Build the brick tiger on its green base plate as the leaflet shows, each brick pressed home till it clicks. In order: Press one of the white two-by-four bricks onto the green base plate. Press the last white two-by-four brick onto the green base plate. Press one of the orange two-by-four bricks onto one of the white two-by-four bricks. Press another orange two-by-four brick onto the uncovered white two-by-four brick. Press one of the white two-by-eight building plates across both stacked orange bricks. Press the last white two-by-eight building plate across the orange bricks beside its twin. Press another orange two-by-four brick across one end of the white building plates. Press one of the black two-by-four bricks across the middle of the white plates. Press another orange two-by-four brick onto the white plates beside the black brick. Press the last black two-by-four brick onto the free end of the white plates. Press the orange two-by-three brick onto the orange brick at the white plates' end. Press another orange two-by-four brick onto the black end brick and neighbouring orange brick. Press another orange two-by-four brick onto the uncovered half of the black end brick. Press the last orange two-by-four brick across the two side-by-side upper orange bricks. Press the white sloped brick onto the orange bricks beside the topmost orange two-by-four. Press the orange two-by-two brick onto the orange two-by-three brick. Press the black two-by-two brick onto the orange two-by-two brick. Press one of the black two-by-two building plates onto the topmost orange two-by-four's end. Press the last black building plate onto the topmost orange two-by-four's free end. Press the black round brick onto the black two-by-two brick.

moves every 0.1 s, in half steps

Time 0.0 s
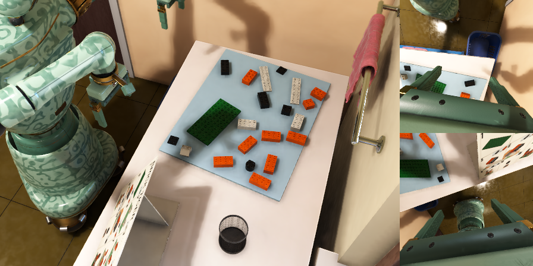C554 R434718429500600501455500411110e379669382 L469733543501600500545500589110e432699602

R498498500 L498498500
R496498498
R492496493
R485494485
R476492476
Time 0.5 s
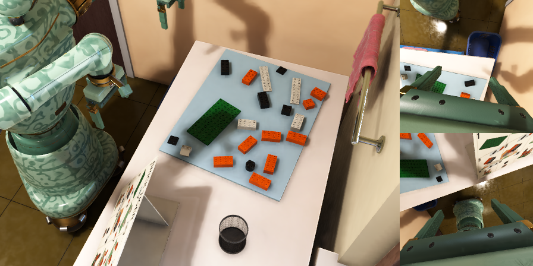C554 R432717426500600501455500411110e378668381 L469733543501600500545500589110e432699602

R466488467
R459484459
R454482452
R448480446
R444480442
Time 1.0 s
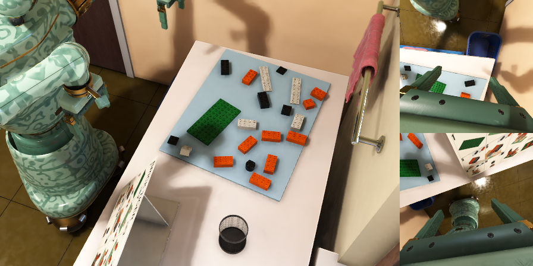C554 R420713414500600501455501411110e364668372 L469733543501600500545500589110e432699602

R442480439
R442480441
R444478442
R446480444
R452482450
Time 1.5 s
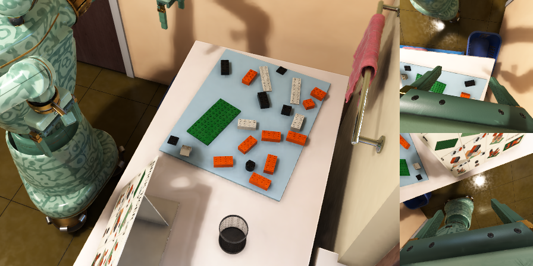C554 R405708398500600501455501411110e346669364 L469733543501600500545500589110e432699602

R459484457 L500500500
R465486463
R474490474
R483494483
R491496491
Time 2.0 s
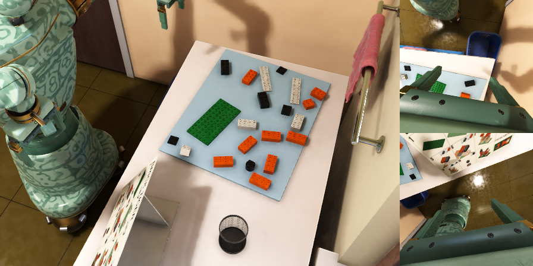C554 R398705391500600501455501411110e336671362 L469733543501600500545500589110e432699602

hold
hold
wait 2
B502500500
B504500501
B506501501
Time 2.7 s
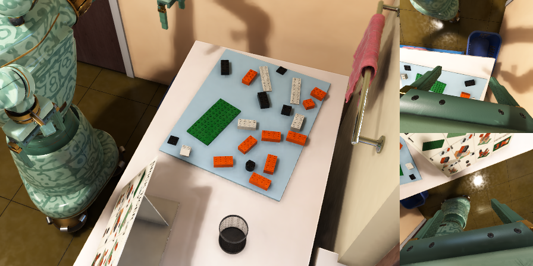C554 R399705390500600501455501410110e336671362 L469733543501600500545500589110e433699602

B508501501
B510501501
B512501502
B514502503
B516502503
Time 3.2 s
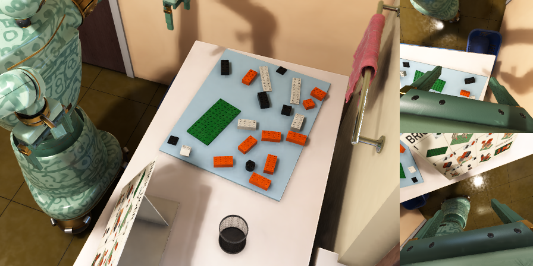C554 R405705389500600501456501410110e342671360 L474733542501600500544500590110e437699600

B517502502
B518502503
B520502503
B522502503
B523502503
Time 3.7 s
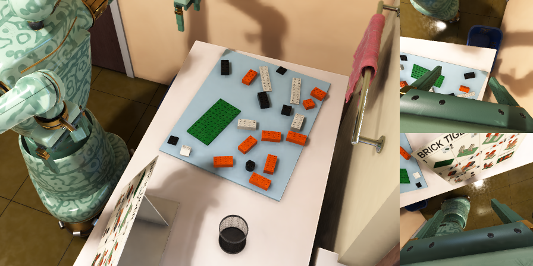C554 R416705386500600501457501410110e354671356 L484733540501600500543500590110e446699598

B523502504
B524503504
B525503504
B525503504
B526503504
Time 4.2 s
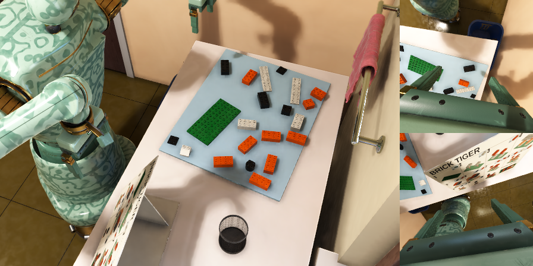C554 R430705383500600501458501409110e368671352 L496733537501600500542500591110e457699595

B526503504
B526503504
B526503504
B527502504
B526502505
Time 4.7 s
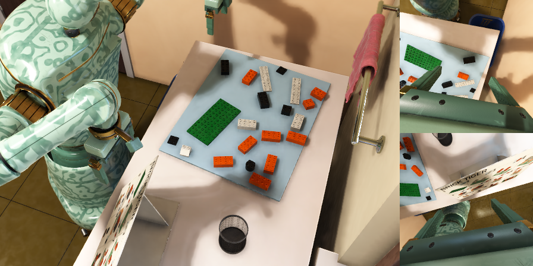C554 R445705379500600501460501408110e384671347 L509733535501600500540500591110e469699592

B525503504
B524503504
B524503504
B523502504
B522502503
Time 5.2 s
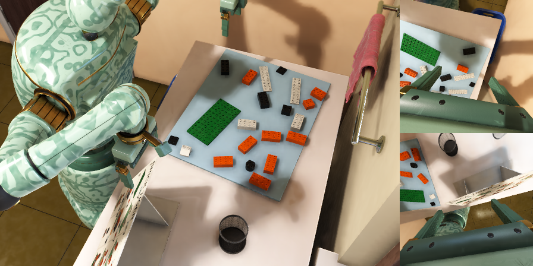C554 R460705376500600501461501408110e399671344 L520733533501600500539500592110e480699589

B520502503
B519502503
B517502503
B516502502
B514502502
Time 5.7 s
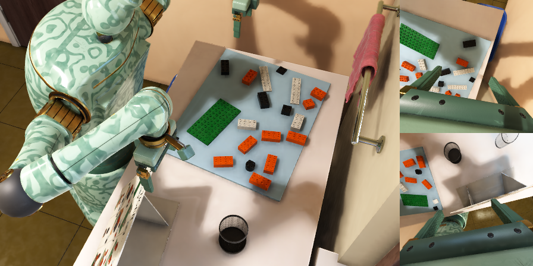C554 R470705374500600501462501407110e410671341 L529733531501600500538500592110e488699587

B513501502
B511501502
B509501502
B506501501
B504500500
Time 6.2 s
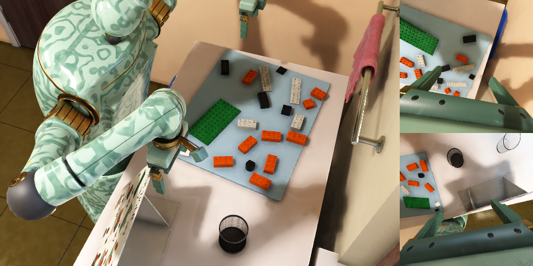C554 R476705373500600501463501407110e416671339 L534733531501600500537500593110e493699586

B503500500
hold
hold
hold
hold
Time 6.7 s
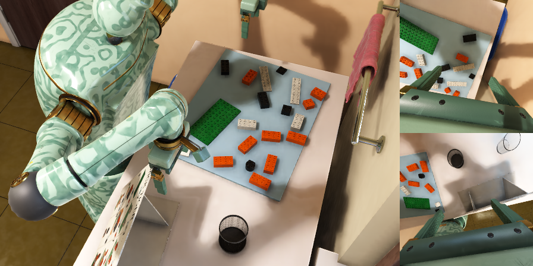C554 R477705373500600501463501407110e417671339 L535733530501600500537500593110e494699586

hold
hold
L498512478500498500500
L498528454500494500500e525490486
L497544432500492500500e538486473
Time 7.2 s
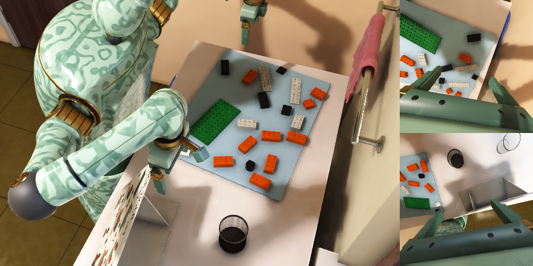C554 R477705373500600501463501407110e416671339 L535737524500600500535500594110e496698584

L496554417500492500460e547478464
L495560411500490500460e556478452
L495562409498490500460e558482444
L495564407498490500463
L495564409498490500500
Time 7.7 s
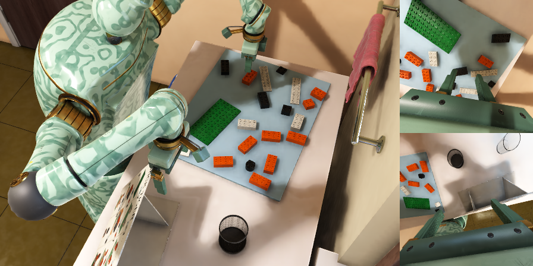C554 R477705373500600501463501407110e416670339 L534755497500600501525499597044e515692566

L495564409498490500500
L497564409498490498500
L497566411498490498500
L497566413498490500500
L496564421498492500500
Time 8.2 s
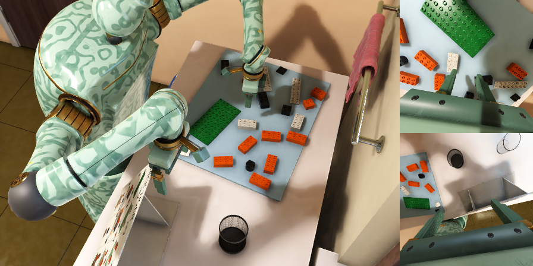C554 R477705373500600501463501407110e416670339 L533771476500600501517499598044e526695547

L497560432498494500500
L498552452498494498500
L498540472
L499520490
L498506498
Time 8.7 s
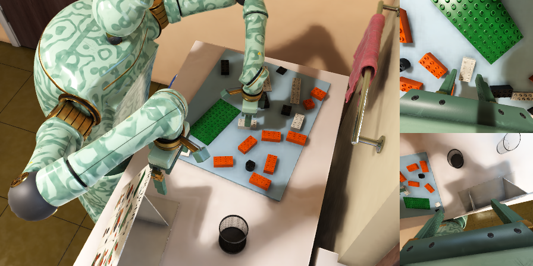C554 R477705373500600501463501407110e416670339 L533782467500600500514500599044e530701534

hold
hold
hold
L517496513500498500500
L536494527
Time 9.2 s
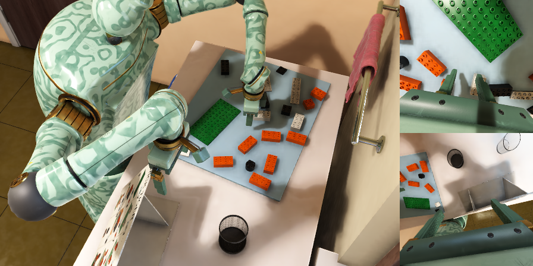C554 R477705373500600501463501407110e416671339 L536781469500600500513500599044e530701535

L549496536500498500500
L553502540500496502500
L544510531
L529514520
L511508509
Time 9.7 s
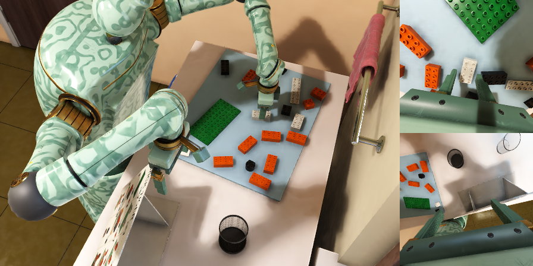C554 R477705373500600501463501407110e416671339 L546783477499600500512500599044e529704542

L502502504
hold
hold
L500498500
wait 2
L498496500
hold
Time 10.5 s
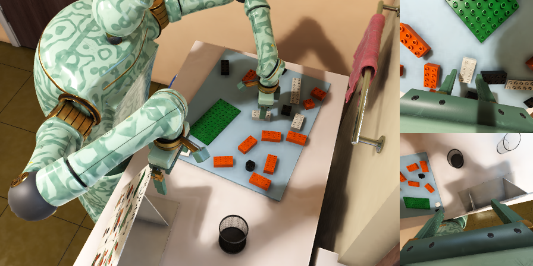C554 R477705373500600501463501407110e416670339 L546783477499600500512500599044e529704542

L500498500
hold
hold
L498510502500498498500
L496520504
L496522504
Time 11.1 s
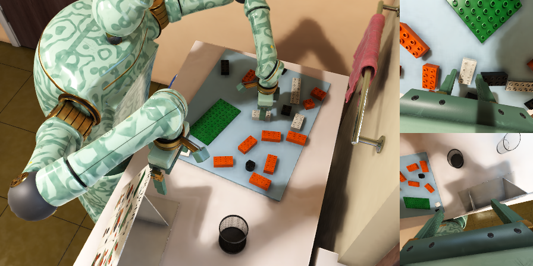C554 R477705373500600501463501407110e416670339 L546785477500600500511500599044e529705542

L498520502
L500518500
L500514500498500500500
hold
hold
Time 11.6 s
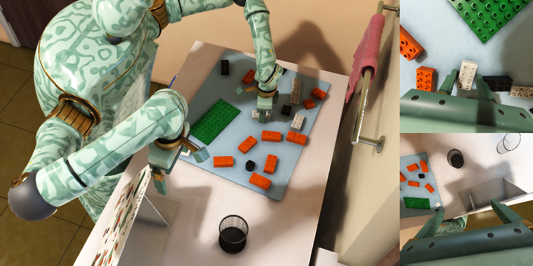C554 R477705373500600501463501407110e416671339 L546790477500600500511500599044e529707542

hold
L500500500500500500460
L500500500500500500460
L498498500500500500467
hold
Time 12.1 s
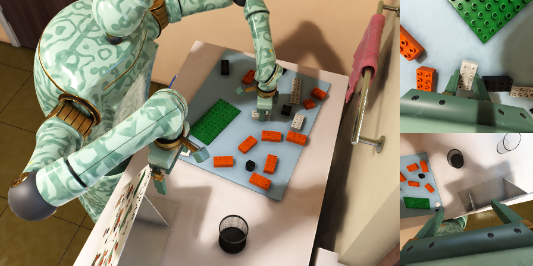C554 R477705373500600501463501407110e416671339 L546790477500600500511500599030e529707542

L492492501500504500500
L480478504500510500500
L461470505500518500500
L443470508500526500500
L433476509500532500500
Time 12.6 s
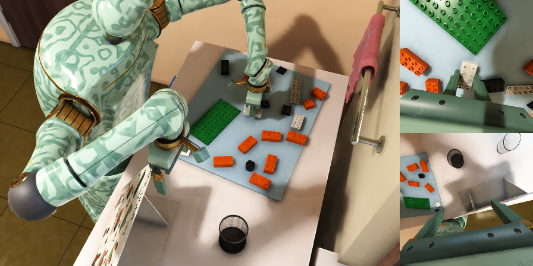C554 R477705373500600501463501407110e416670339 L537784478501600499526500596030e528705545

L429482511500534502500
L429486511500534502500
L427488510502536502500e497488508
L431492511502534500500
L439498509500530500500
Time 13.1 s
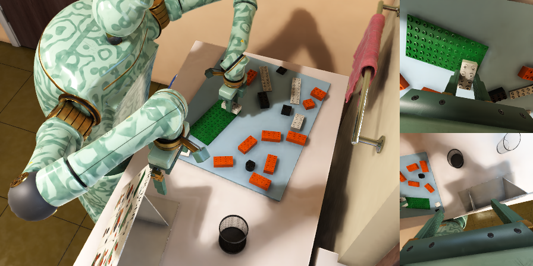C554 R477705373500600501463501407110e417671339 L518781481501600500556500583030e526702549

L451506508500522502500
L467516506500514502500
L482518501500508500500
L492510499500504500500
hold
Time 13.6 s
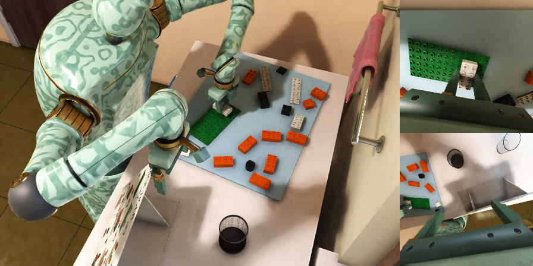C554 R477705373500600501463501407110e417671339 L512784482500600500564500577030e527705548

hold
L502508500
L502516500
L500514500500500498500
L498508500
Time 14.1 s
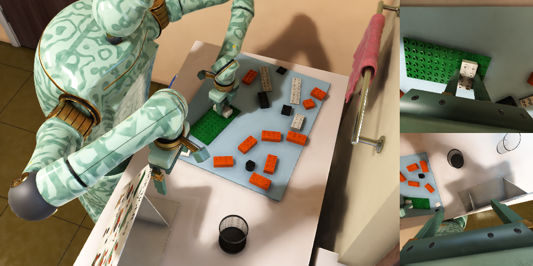C554 R477705373500600501463501407110e416671339 L512787482500600500564500577030e527706548

hold
L500500500
L500500500
L500500500
hold
L500500502
hold
L498500502
L498504500
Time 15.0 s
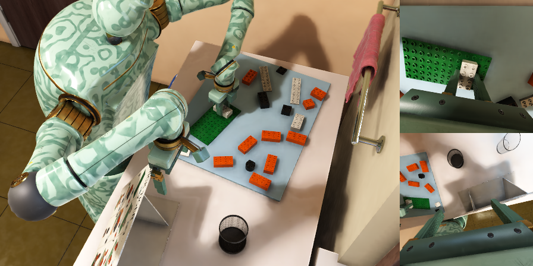C554 R477705373500600501463501407110e416671339 L512788482501600500564500577030e527707548

L498508500
L498514500
L498520500
L498526500
L498532500
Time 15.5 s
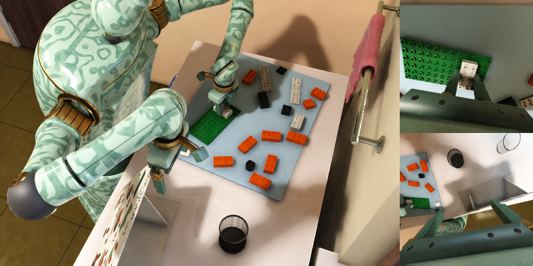C554 R476705373500600501463501407110e417671339 L512789482501600500564499577031e527707547

hold
hold
L498512500
L498500500500500502510
L498498500500500502509
L500492500
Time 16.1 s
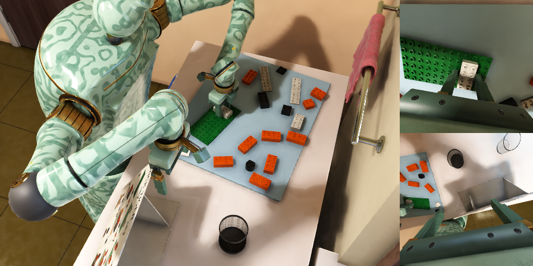C554 R477705373500600501463501407110e416671339 L512789481501600500564499577039e527707547

L504474500
L512454497500498500500
L539448491500494500500
L567456487500490500535
L590472483500488500500
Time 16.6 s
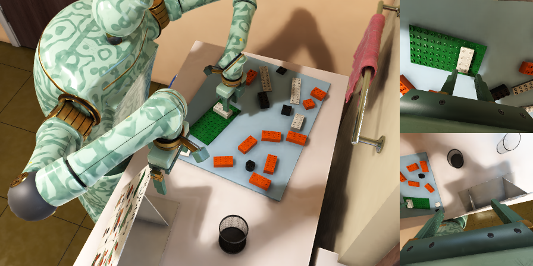C554 R477705373500600501463501407110e416671339 L520778480501600500560500580041e526701548

L598486479500488500500
L600496478500488500500
L602502480500488500500
L602506480500488498500
L600510480500486498500
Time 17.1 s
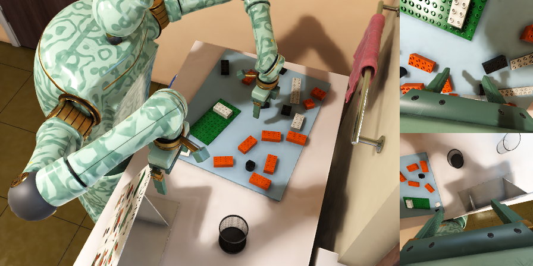C554 R477705373500600501463501407110e416671339 L548777474499600500551500586074e529702541

L600514480500486498500
L600516482500488498500
L592516483498488498500
L577516484498490498500
L557516488500492496500
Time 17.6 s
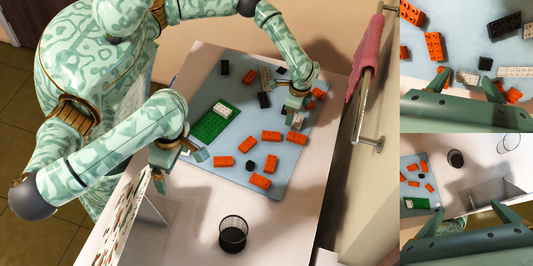C554 R477705373500600501463501407110e416671339 L572781470499600499541501591074e532708527

L537516493
L518510495500498498500
hold
hold
hold
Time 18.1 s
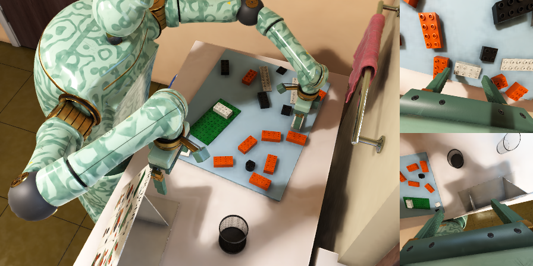C554 R477705373500600501463501407110e416671339 L578783468500600500539500592074e532711522

L500500502
hold
L498504504
L496510504
L498520504
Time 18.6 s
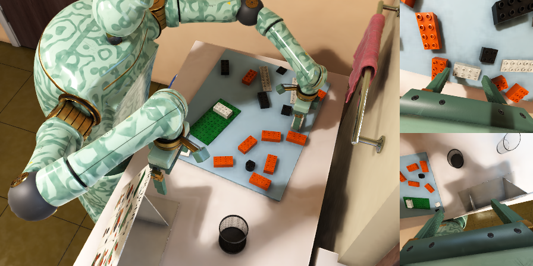C554 R477705373500600501463501407110e416671339 L577785469500600500539500592074e532711523

L498528502e500508494
L498524500500502500500
L498516500
hold
hold
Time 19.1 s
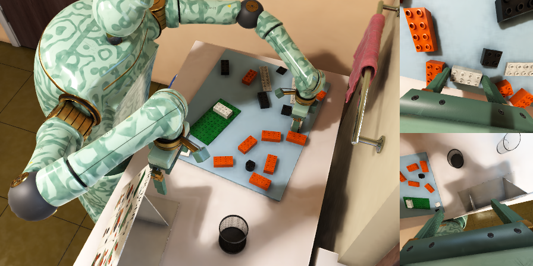C554 R477705373500600501463501407110e416671339 L577790469500600500539500592074e532713522

L500498500
L500498500500500500460
L500498500500500500460
L500500500500500500460
L498500500500500500490
L496486500500502500490
